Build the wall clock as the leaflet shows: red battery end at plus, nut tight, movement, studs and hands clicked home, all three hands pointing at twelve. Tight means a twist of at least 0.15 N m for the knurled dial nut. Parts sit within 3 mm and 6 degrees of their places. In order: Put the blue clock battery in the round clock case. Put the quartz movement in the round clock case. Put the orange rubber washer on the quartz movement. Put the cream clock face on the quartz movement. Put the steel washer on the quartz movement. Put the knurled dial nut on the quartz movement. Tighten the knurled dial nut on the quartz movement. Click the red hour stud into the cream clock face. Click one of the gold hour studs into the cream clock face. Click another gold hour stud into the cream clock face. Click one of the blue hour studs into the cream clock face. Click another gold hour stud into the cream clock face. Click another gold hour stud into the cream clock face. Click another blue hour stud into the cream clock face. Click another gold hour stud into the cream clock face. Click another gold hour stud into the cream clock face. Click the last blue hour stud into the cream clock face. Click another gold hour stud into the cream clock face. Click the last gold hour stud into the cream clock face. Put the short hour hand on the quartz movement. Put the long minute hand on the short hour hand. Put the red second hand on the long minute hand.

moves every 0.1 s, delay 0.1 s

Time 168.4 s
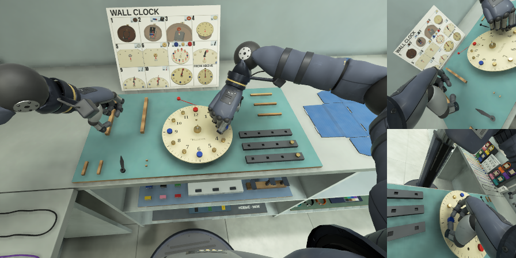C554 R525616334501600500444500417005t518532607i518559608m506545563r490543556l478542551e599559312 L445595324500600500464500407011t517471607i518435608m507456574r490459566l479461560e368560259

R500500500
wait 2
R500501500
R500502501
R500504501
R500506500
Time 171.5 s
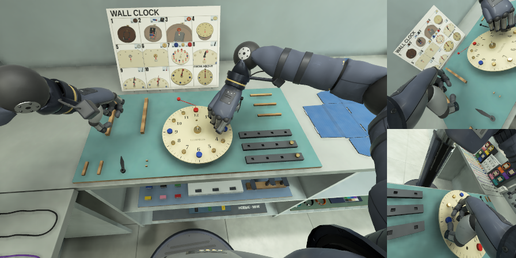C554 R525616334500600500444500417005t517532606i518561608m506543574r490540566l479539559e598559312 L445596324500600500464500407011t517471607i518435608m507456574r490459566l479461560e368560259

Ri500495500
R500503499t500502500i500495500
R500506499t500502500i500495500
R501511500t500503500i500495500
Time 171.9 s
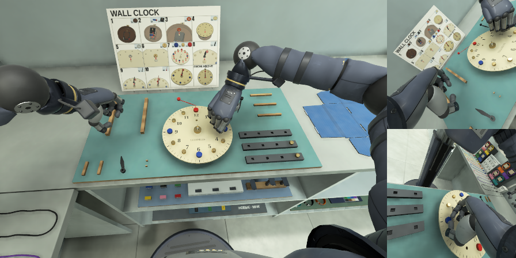C554 R525616334500600500444500417000t517535606i519556608m506544574r490540566l479539559e598560312 L445596324500600500464500407011t517471607i518435608m507456574r490459566l479461560e368560259

R500514500t500503500i500496500
R501513500t500503500
hold
hold
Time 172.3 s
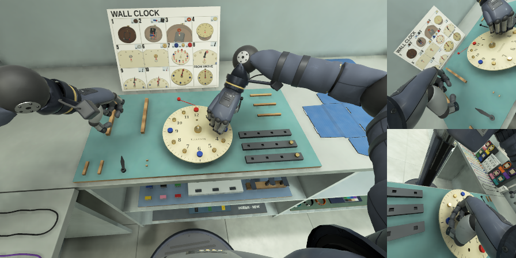C553 R525618335500600500444500417000t517538605i519551606m506544574r490540566l479539559e598561313 L445596324500600500464500407011t517471607i518435608m507456574r490459566l479461560e368561260

Rt500503502
R501510502
R501509502t500496501i498510502
R501504501t501488502i498517502
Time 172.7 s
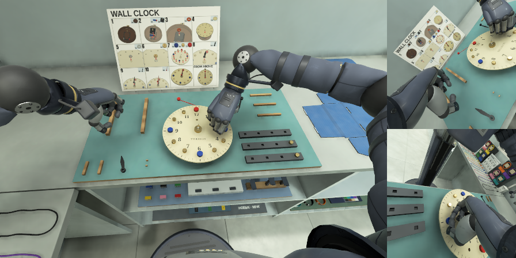C553 R525618335500600500444500417000t517539605i519551606m506544574r490540566l479539559e598561313 L445596324500600500464500407011t517471607i518435608m507456574r490459566l479461560e368561260

R503498501t501486502i498519502
R512490499500499500500t501486503i498516502
R524485496500498500500i499502500
R541492492500496500500t500501500i500495500e525492483
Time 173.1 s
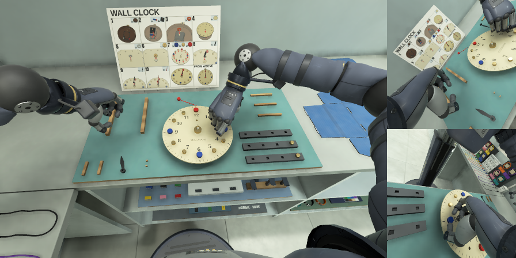C554 R527617334501600500444500417015t518527607i517570608m506544574r490540566l479539559e600560311 L445596324500600500464500407011t517471607i518435608m507456574r490459566l479461560e368560259

R555502490500494500500t499504499e533494475
R562508489500493500500e534499470
R562508489500493500500t500503500e532501468
R559508490500493500500i500499500e528497469
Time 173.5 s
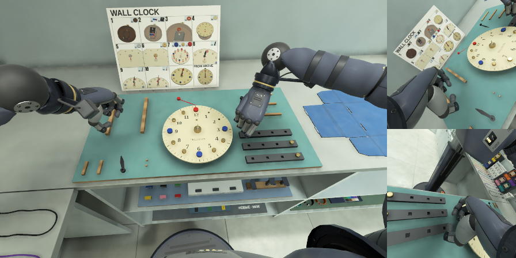C554 R545615331500600500450501413012t517527606i517566608m506544574r490540566l479539559e613558301 L445596324500600500464500407011t517471607i518435608m507456574r490459566l479461560e368560259

R555508490499494500500
R548508492499495499500
R540510493500495499500
R526513496
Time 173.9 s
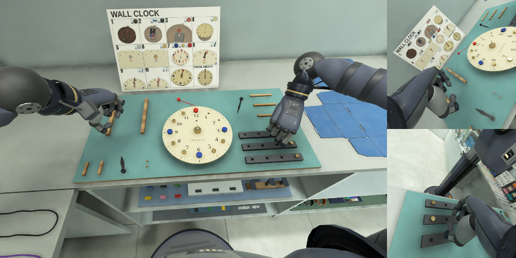C554 R572620326500600500459500409009t518530607i517565608m506544574r490540566l479539559e623558289 L445596324500600500464500407011t517471607i518435608m507456574r490459566l479461560e368561259

R514516498
R505512499500499500500
R501505500
R500501500
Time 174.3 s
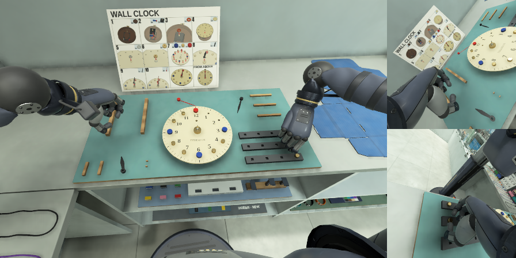C554 R580626325500600500462500408009t518530607i517565608m506544574r490540566l479539559e625559285 L445596324500600500464500407011t517471607i518435608m507456574r490459566l479461560e368561259

hold
hold
R500501501t500504500i501495500
R500502502
R500501501i501495500
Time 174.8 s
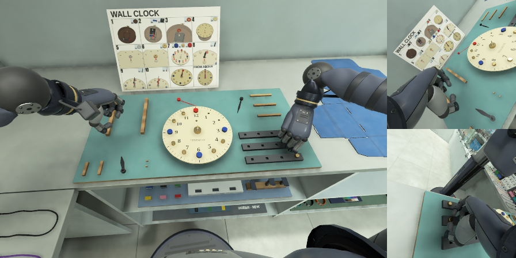C554 R580626325500600500462500407006t518532607i518562608m506544574r490540566l479539559e625560286 L445596324500600500464500407011t517471607i518435608m507456574r490459566l479461560e368561259

Rt500502500i500495500
Ri500495500
Rt500499499i500499499
Rt500503497i501496497m500500498r500500498l500500499
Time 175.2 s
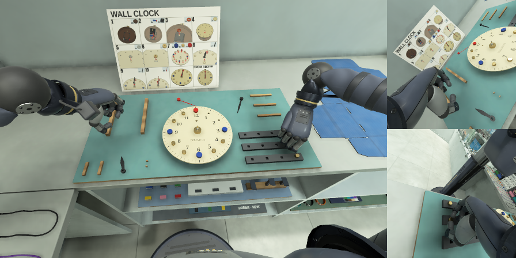C554 R580626325500600500462500407002t518533607i518558609m506544574r490540566l479539559e625560286 L445596324500600500464500407011t517471607i518435608m507456574r490459566l479461560e368561259

Rt501508495i502492495m500500497r500500497l501500497
Rt501509495i502491495m500500497
R500499500t501510496i502490495m500500497r500500497l501501497
R500491500m500500497r500500497
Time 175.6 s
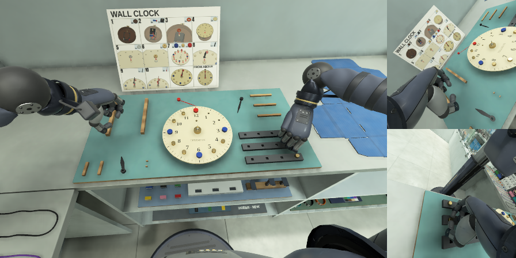C554 R580626325500600500462500407001t518534605i519558607m506544571r490540564l479539557e625560286 L445596324500600500464500407011t517471607i518435608m507456574r490459566l479461560e368561259

R497482501i501489494m500500497l500500498
R484478505t501510495m500500497r500500497l500500498
R468481511e486494522
R453488516m500500497r500501497l500501498
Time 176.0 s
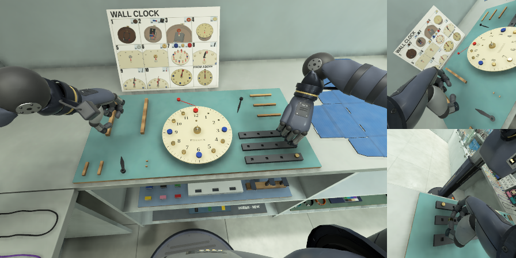C553 R575619327499600501462500407001t518534606i518557608m506544567r490540560l479540554e624558287 L445596324500600500464500407011t517471607i518435608m507456574r490459566l479461560e368561259

R444494520
R440497520m500500497r500501498l500501498
R441498519500500500500
R444498518500500500500e459502533
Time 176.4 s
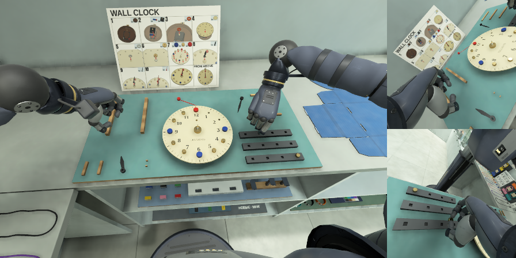C554 R551616335500600500462500407001t518534606i518557608m506544564r490541557l478541552e612558302 L445596324500600500464500407011t517471607i518435608m507456574r490459566l479461560e368560259

R447499517m500501499r500501499l500501499e460500528
R453499516e461500524
R460499513
R470501510r500501499
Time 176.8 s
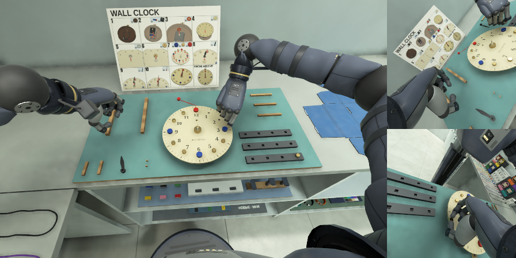C554 R530615342500600500462500407002t518534606i518557608m506545563r490542556l478542551e594559314 L445596324500600500464500407011t517471607i518435608m507456574r490459566l479461560e368560259

R479504507
R488503504
hold
R499500500
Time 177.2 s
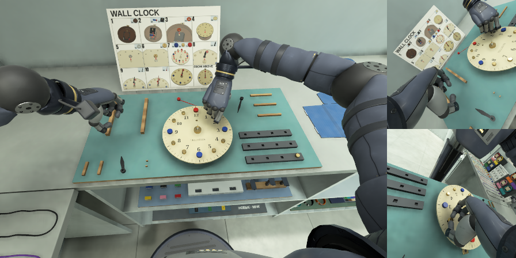C554 R521617345500600500462500407002t518534606i518557608m506545563r490543556l478542550e585560318 L445596324500600500464500407011t517471607i518435608m507456574r490459566l479461560e368560259

hold
hold
R501501500
R501502500
R501504500
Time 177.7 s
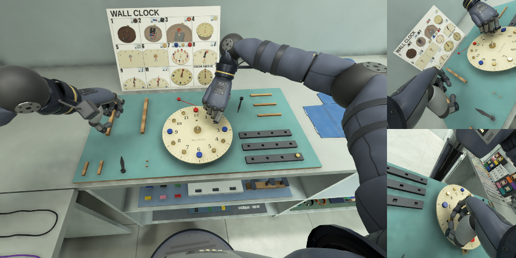C554 R521617345500600500462500407002t518534606i518557608m506545563r490543556l478542550e585560319 L445596324500600500464500407011t517471607i518435608m507456574r490459566l479461560e368560259

R500506500
hold
hold
hold
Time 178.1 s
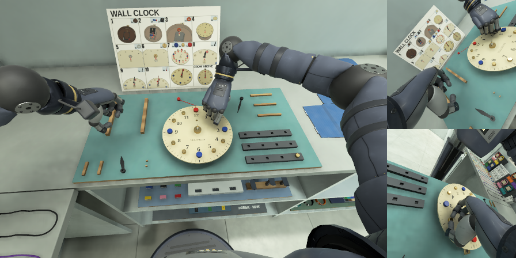C554 R521619345500600500462500407001t518534606i518557608m506545563r490543556l478542550e585561318 L445596324500600500464500407011t517471607i518435608m507456574r490459566l479461560e368560259

R501506500t502516492i503484490l501500501
R501512500t503519489i504482487
R501511500i504481487
R501510500
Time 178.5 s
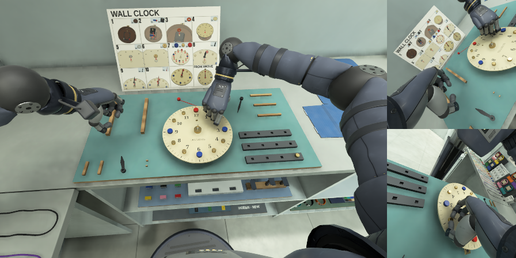C553 R521620346500600501462500408002t518534605i519557608m506545563r490543556l478542551e585562319 L445596324500600500464500407011t517471607i518435608m507456574r490459566l479461560e368561259

Ri504481488
hold
R501509500t502515493i503485492
R501504500t501505498i501494498
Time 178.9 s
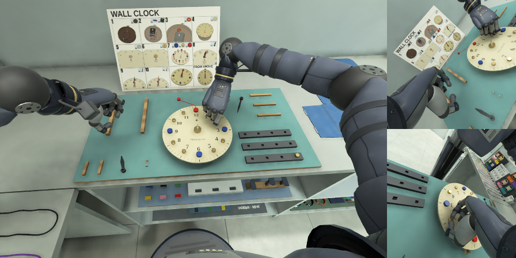C553 R521619346500600501462500407002t517534605i518557608m506545563r490543556l478542551e585562319 L445596324500600500464500407011t517471607i518435608m507456574r490459566l479461560e368561259

R501499500t500499500i500501500
R500498500t500498500i500502500
R502497499t500496501i500504499
R509490495500499500500t500495500i500504499e511492496
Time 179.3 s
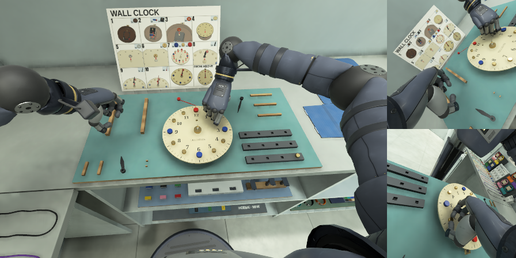C554 R522619345500600500462500407004t517533605i518559608m506545563r490543556l478542551e585562318 L445596324500600500464500407011t517471607i518435608m507456574r490459566l479461560e368560259

R520485489500498500500t500498500i499505500m500499503r500499502l500499501e520489493
R535491481500497500500t500499500m500499507r500497503l500500503e533494485
R547500475500496500500m500498507r500498506l500499504e542498477
R554506471500495500500m500500506r500499504e546498471
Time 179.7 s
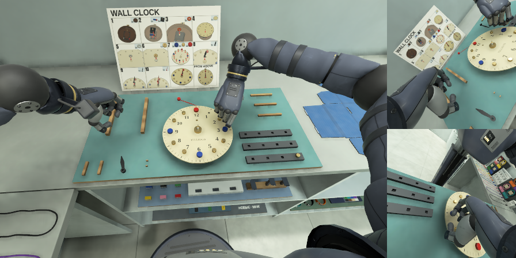C554 R533615339500600501465501406009t517530606i518564608m506544568r490540558l478541553e594559315 L445596324500600500464500407011t517471607i518435608m507456574r490459566l479461560e369560259

R556506470499494500500m500500505l501498505
R555506470499494500500r500500502l501498503
R554506470499494500500r500500502l501499503
R552506471499494500500r500500502l500500502
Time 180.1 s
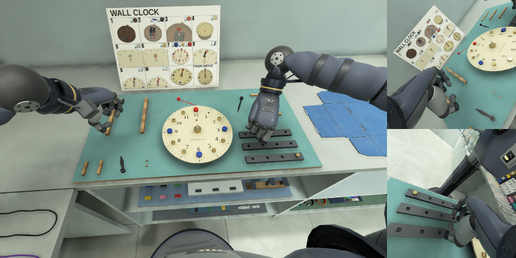C554 R553617328500600501472501404009t517530606i518565608m506543573r490540562l479539558e613558301 L445596324500600500464500407011t517471607i518435608m507456574r490459566l479461560e368560259

R548506474499495499500r500500502
R541506478500496499500r500500502
R534508482500497500500
R522512488499498500500e510497483
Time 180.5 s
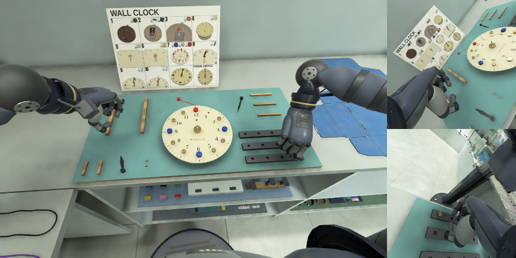C554 R576620316500600501480501402009t517530606i517565608m506543574r490540565l479539560e626558285 L445596324500600500464500407011t517471607i518435608m507456574r490459566l479461560e368560259

R512515493499498499500
R505512498
hold
R500501500
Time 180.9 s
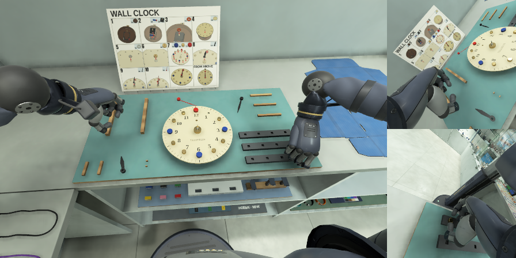C554 R581626313500600500482500402009t517530606i517565608m506543574r490540566l479539560e628558280 L445596324500600500464500407011t517471607i518435608m507456574r490459566l479461560e368560259

hold
hold
hold
R500501501t500504501i500495500
hold
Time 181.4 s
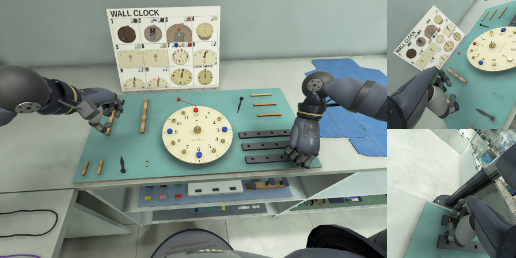C554 R581626313500600500482500402009t517530606i517565608m506543574r490540566l479539560e628558280 L445596324500600500464500407011t517471607i518435608m507456574r490459566l479461560e368560259

R500501501t500504500i500495500
Ri500495500
R500500500t500502500i501495500
Rt500498500i500498499
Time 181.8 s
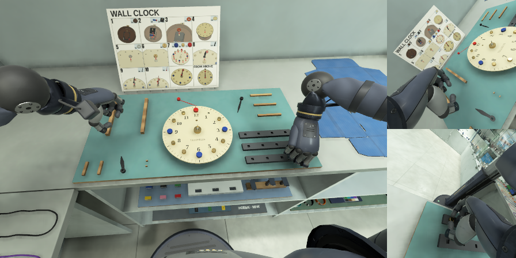C554 R581626313500600500482500402002t517534606i518559608m506543574r490540566l479539560e628558281 L445596324500600500464500407011t517471607i518435608m507456574r490459566l479461560e368560259

Rt501503497i501496496m500500499r500501499l500500498
Rt501508495i501492494m500500497r500500497
Rt502510495i502492495l501500497
R500498500t501510496i502490496m500500497r500500497
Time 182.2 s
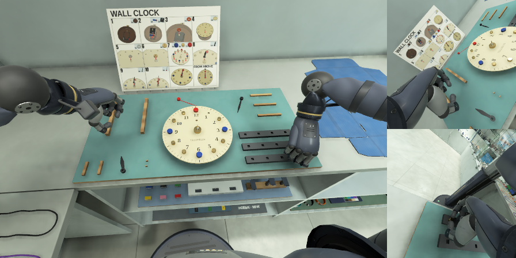C554 R581626313500600500482500402001t518534605i518558607m506543572r490540564l479539558e628558281 L445596324500600500464500407011t517471607i518435608m507456574r490459566l479461560e368560259

R500491500i502490495m500500497r500500497l501501498
R499482500i502489495m500500497l500500498
R493472503t501510495i502489494m500500497r500500497l500500498
R484468509
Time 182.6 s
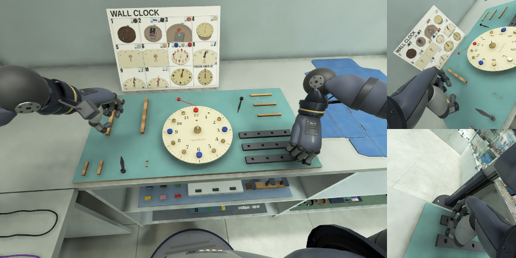C554 R581622314500600500482500402001t518534606i519557608m506543568r491540561l479540555e628557280 L445596324500600500464500407011t517471607i518435608m507456574r490459566l479461560e368560259

R469476518m500500497r499501497l500501498
R455488526e474499540
R449497530e466501545
R448499531i499489493m500501498r500501499l500501498e463500543
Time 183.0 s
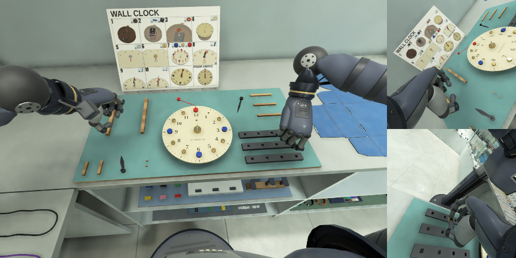C553 R568612321500600500482500402001t517535606i522557609m506543565r490541558l479541553e622556291 L445596324500600500464500407011t517471607i518435608m507456574r490459566l479461560e368560259

R448500530
R448500529
R447500529t502511495m500501499r500501499
R448501529
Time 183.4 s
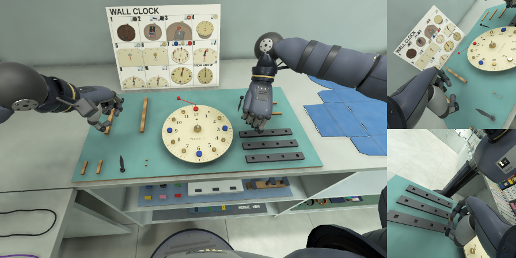C554 R546610334501600499482500402001t518534606i518557608m506544563r490542557l478541551e604556309 L445595324500600500464500407011t517471607i518435608m507456574r490459566l479461560e368560259

R451500528e450501525
R455500526501500501500e452499520
R461502523e456500515
R468505519e461502511
